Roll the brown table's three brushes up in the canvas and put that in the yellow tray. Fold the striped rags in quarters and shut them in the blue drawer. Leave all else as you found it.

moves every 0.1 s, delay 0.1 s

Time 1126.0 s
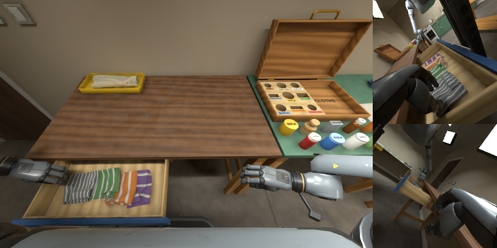C552 R560642291447583517421444526035t517521624i526572624m506572624r485572621e626536254 L368647293515599501401515495031t517477624i526429624m506429625r485429621e373541248 E500552

L498489498500497499500
L499493499500498499500
L499494498500498499500
L499494497500497499500e500498491
L499493497e500499487
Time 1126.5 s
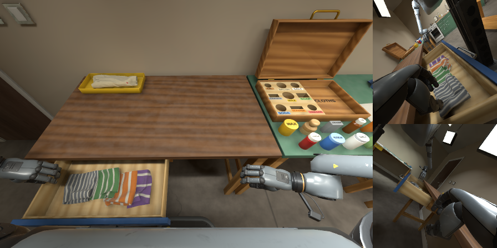C552 R560642291447583517421444526035t517521624i526572624m506572624r485572621e626536254 L367642292516599502402516489031t517477624i526429624m506429625r485429621e374538245 E500552

L498492496500498500500e500499487
L498491497500497500500e500498489
L498490497500497500500e501496489
L498490497501497499500e501496490
L499491497501497499500e501496491
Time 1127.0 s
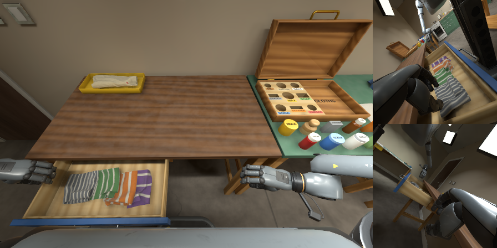C552 R560642291447583517421444526035t517521624i526572624m506572624r485572621e626536255 L367637291516599502402516485031t517477624i526429624m506429625r485429621e374536239 E500552

L499490497500497500500e501495491
L500490497500497499500e500499486
L499490496500497499500e500503479
L498492497500498500500e500503484
Le500501494
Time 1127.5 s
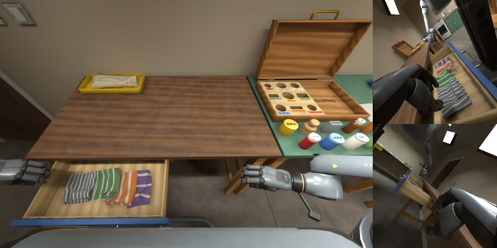C552 R560642291447583517421444526035t517521624i526572624m506572624r485572621e626536255 L366632290517598503404517479031t517477624i526429624m506429625r485429621e374536232 E500552

hold
hold
hold
hold
L500499494501497498500t500504500i500497500m500497500r500497500
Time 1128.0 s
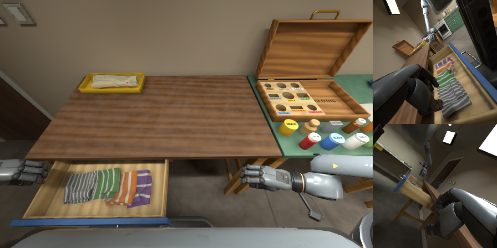C552 R560642291447583517421444526035t517521624i526572624m506572624r485572621e626536255 L366632290517598503404517480031t517477624i526429624m506429625r485429621e374536231 E500552

L500499487502494496500
L499499479503490493500e502515464
L499499474504488491500e505520457
L500500473504488491500e507522459
L501500475504488491500e510522461
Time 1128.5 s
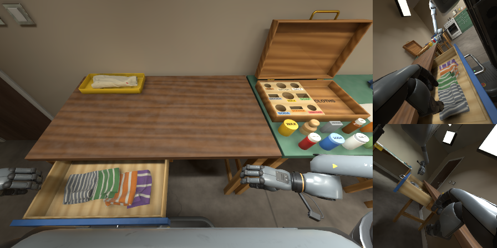C552 R561642291447583517421444526035t517521624i526572624m506572624r485572621e626537255 L366632281527596512411529466038t517481624i526426624m506426625r485426621e376544213 E500552

L501500476504488491500e512522463
L502501477504488491500e515522466
L502501478505488491500e517521468
L503502478506488491500e520523469
L505503478507488491500e522525471
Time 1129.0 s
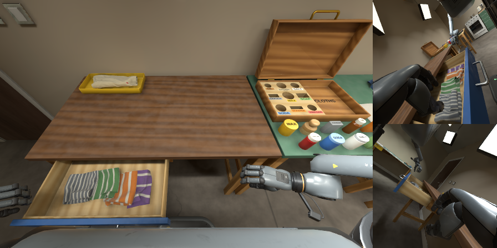C552 R561642291447583517421444526035t517521624i526572624m506572624r485572621e626536254 L367631269538589527427546450038t517481624i526426624m506426625r485426621e385556194 E500552

L507504479508489492500e525527473
L509505480508489493500e528527474
L511506480508489493500e531526476
L513506480509489492500e533526479
L515508481509489492500e535526482
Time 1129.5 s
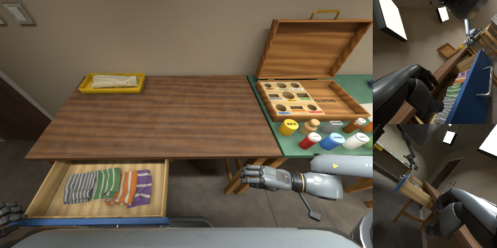C552 R560642291447583517421444526035t517521624i526572624m506572624r485572621e626536255 L372633258541577549447564445038t517481624i526426624m506426625r485426621e400571180 E500552

L516509482508489492500e535524485
L517509483508489493500e530515487
L518510484508489493500e527510489
L519510484508489493500e528508490
L521510483508487495500
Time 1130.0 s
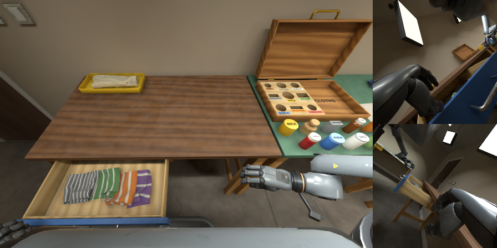C552 R560642291447583517421444526035t517521624i526572624m506572624r485572621e626536255 L381637249539562569469579447038t517481624i526426624m506426625r485426621e417579173 E500552

L524511483507486497500
L528513484506486498500
L530514485506486498500
L532516487506486498500
L532517489506486498500
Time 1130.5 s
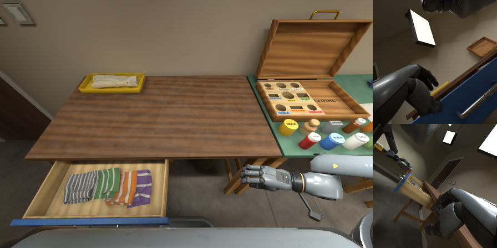C552 R560642291447583517421444526035t517521624i526572624m506572624r485572621e626536255 L395644241521550584487587452038t517481624i526426624m506426625r485426621e441584170 E500552

L531518493505487498500
L530519498504489499500
L529521502503492500500e518506506
L527521504503494500500e504502502
L520518504502496500500e497501500
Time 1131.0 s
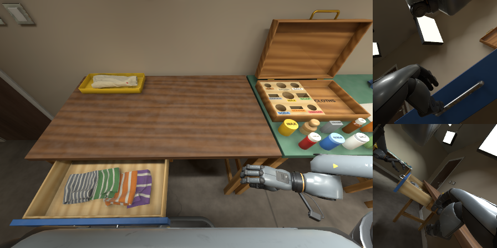C552 R560642291447583517421444526035t517521624i526572624m506572624r485572621e626537255 L410654239503542591498591458038t517481624i526426624m506426625r485426621e454587172 E500552

L514513504501498500500e495501500
L507506502500499499500e496500500
L502502500e498499499
hold
hold
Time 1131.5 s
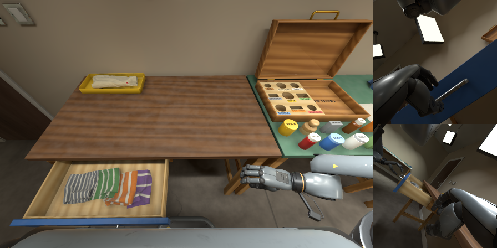C552 R560642291447583517421444526035t517521624i526572624m506572624r485572621e626537255 L416659240500541591500591459038t517481624i526426624m506426625r485426621e453588172 E500552

hold
hold
L500501503
L500502506
L500503508
L500504509
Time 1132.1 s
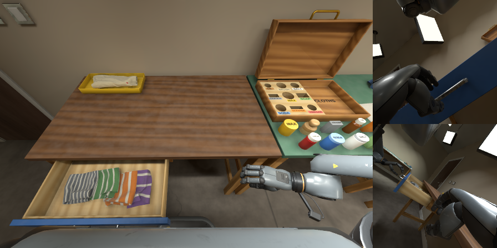C552 R560642291447583517421444526035t517521624i526572624m506572624r485572621e626536255 L416659242500541591500591459038t517481624i526426624m506426625r485426621e453588173 E500552

L500505510
L500505511
L500505511
L500504510
L500503507
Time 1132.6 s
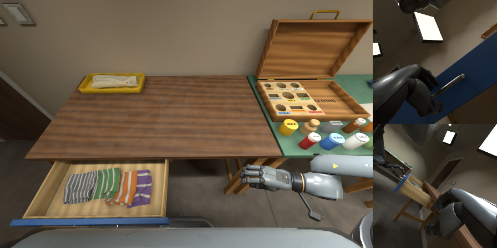C552 R560642291447583517421444526035t517521624i526572624m506572624r485572621e626536255 L416662248500541591500591459038t517481624i526426624m506426625r485426621e452592175 E500552

L500502505
L500501503
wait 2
Lt500496500i500502500m500503500r500502500
Lt500494500i500504500m500505500r500504500
Lt500494500i500504500m500505500r500504500
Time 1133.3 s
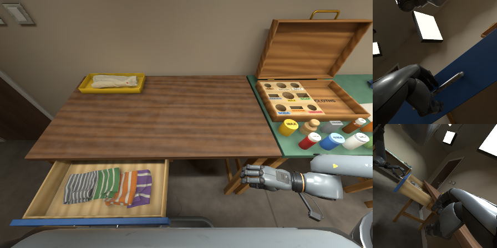C552 R560642291447583517421444526035t517521624i526572624m506572624r485572621e626536255 L416663250500541591500591459035t517479624i526427624m506428625r485427621e452592175 E500552

Lt500495500i500504500m500505500r500504500
Lt500496500i500504500m500505500r500504500
Lt500496500i500504500m500505500r500504500
Lt500496500i500504500m500505500r500504500
Lt500496500i500504500m500506500r500504500
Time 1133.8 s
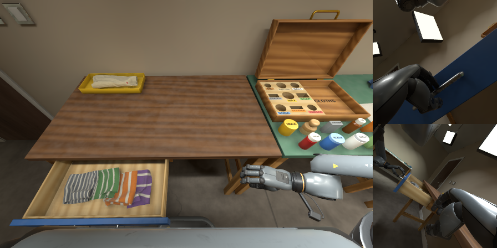C552 R560642291447583517421444526035t517521624i526572624m506572624r485572621e626536255 L416663250500541591500591459020t517471624i525434624m506436625r486434621e452592175 E500552

Lt500496500i500504500m500506500r500504500
Lt500496500i500504500m500506500r500504500
Lt500495500i500504500m500506500r500504500
Lt500495500i500504500m500506500r500504500
Lt500495500i500505500m500503499r500504500
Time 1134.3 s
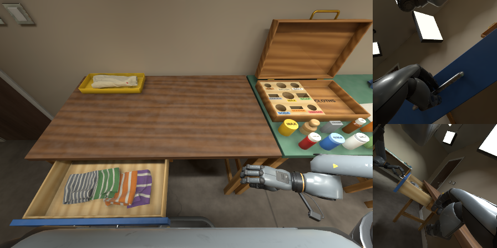C552 R560642291447583517421444526035t517521624i526572624m506572624r485572621e626536255 L416663250500541591500591459006t517465624i525440625m506445625r486440621e452592175 E500552

Lt500500499i500505500m500500499r500504500
Lt500501499i500505500r500499500
Li500505500r500499500
Lt501492498i500502499m500503499r500501500
Lt502482495i499508496m500506498r500502499
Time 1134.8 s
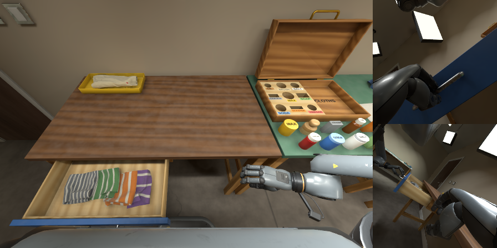C552 R560642291447583517421444526035t517521624i526572624m506572624r485572621e626536255 L416663250500541591500591459004t517465623i524445625m506445625r486441621e452592175 E500552

Lt503473489i499514493m500509496r500504499
Lt504473488i499515493r500504498
hold
Lr500504499
Lt504476489r500503499
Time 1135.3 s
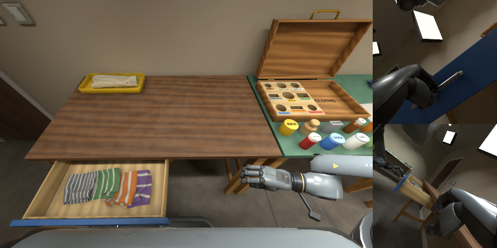C552 R561642291447583517421444526035t517521624i526572624m506572624r485572621e626536254 L416663250500541591500591459000t516460622i524447624m506449624r487444620e452593175 E500552

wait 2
L500498502
L500498507e498500500
L499497513e497501500
L499497519i499509496e498502502
L500497522t504476489i499510495m500504498e499504503
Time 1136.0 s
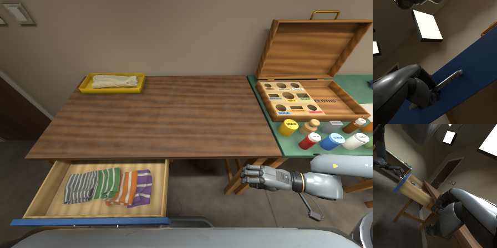C552 R561642291447583517421444526035t517521624i526572624m506572624r485572621e626536255 L416664254500541591500591459000t516459622i524450623m506451623r487446619e451594177 E500552

L500496524e499504503
L500496527e499505504
R501501501 L500496529i499508496e498505504
R501501501 L500496529
L500496528
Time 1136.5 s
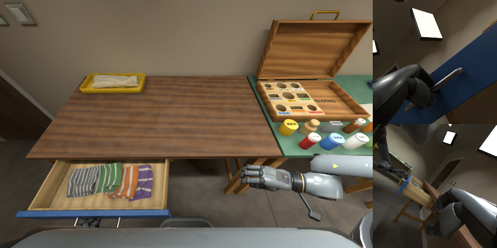C552 R561642291447583518421444525035t517521624i526572624m506572624r485572621e626536255 L416664264500540591500591460000t516459622i524451622m506452622r487446619e451597179 E500552

L501496528
L501496527
L501496528
L501496528
L501496528
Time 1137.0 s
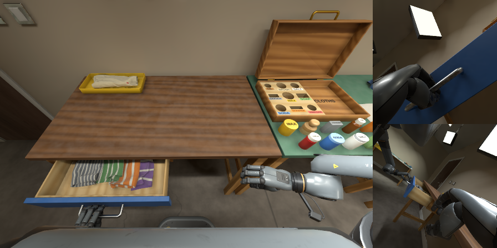C552 R561642291447583518421444525035t517521624i526572624m506572624r485572621e626536255 L416664276500540592500592460000t516459622i524451622m506452622r487446619e450600182 E500552

L501496527
L501496528
R500500502 L501496528
L501496528
L501496528
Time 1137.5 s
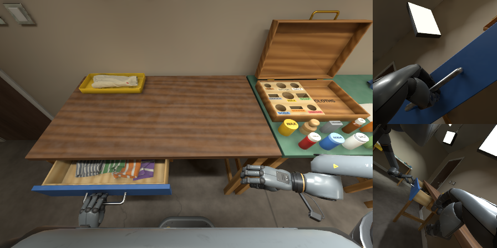C552 R561642291447583518421444525035t517521624i526572624m506572624r485572621e626536255 L416664286500540592500592460000t516459622i524451622m506452622r487446619e450604186 E500552

R500501501 L501496528
L501496527
L501496527
L501496528
L501496528
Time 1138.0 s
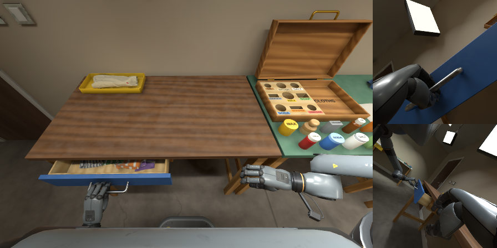C552 R560642291447583518421444525035t517521623i526572624m506572624r485572621e626537255 L415664297499540592500592460000t515459622i524451622m506452622r487446619e448609191 E500552

L501496527
L501496524
L501496519
hold
hold
